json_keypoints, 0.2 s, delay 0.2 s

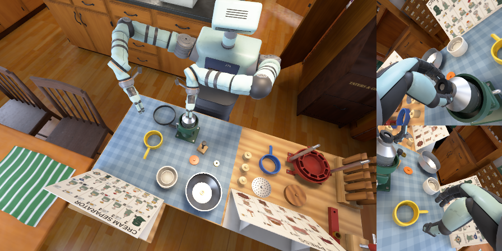R 501 -317 282, 0 0 -100, 71 71 0, 48, tips 13 9 104, 20 70 105, 5 70 105. L 424 -85 232, 0 1 -100, -95 -31 -1, 33, tips 13 -17 104, 20 -62 105, 6 -62 105. Base. Camera 870 41 970, -45 -13 -88, -33 94 3
{"right": {"points": [500.6, -317.4, 401.6, 476.5, -341.4, 281.6, 524.6, -293.5, 281.6], "thumb": [13.0, 9.1, 104.5], "index": [20.2, 69.5, 105.4], "middle": [5.4, 69.5, 105.3]}, "left": {"points": [423.2, -85.6, 352.2, 398.7, -93.1, 232.0, 448.9, -76.6, 232.3], "thumb": [12.8, -16.7, 104.3], "index": [20.3, -61.7, 105.0], "middle": [5.8, -62.5, 105.5]}, "base": [0.0, 0.0, 0.000]}

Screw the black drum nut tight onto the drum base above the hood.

{"right": {"points": [500.5, -317.4, 401.7, 476.6, -341.4, 281.7, 524.5, -293.6, 281.7], "thumb": [13.0, 9.3, 104.5], "index": [20.2, 70.1, 105.3], "middle": [5.3, 69.9, 105.3]}, "left": {"points": [424.3, -85.2, 351.9, 408.3, -89.2, 231.9, 439.5, -81.0, 231.8], "thumb": [12.8, -21.7, 104.3], "index": [20.3, -57.7, 105.0], "middle": [5.8, -56.5, 105.5]}, "base": [0.1, 0.0, 0.000]}
